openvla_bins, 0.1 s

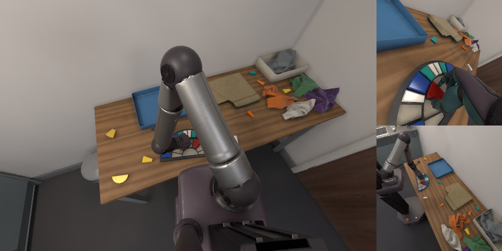R -36 107 834, 0 49 87, 77 -56 31, 22, tips 15 22 124, 15 73 125, 6 45 62, -10 43 56, -22 41 51. Base. Camera 803, 0 -49 -87

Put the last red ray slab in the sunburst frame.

128 128 128 128 128 128 72 128 128 128 128 128 128 128 128 129 128 128 129 128 128 128 128 128 128
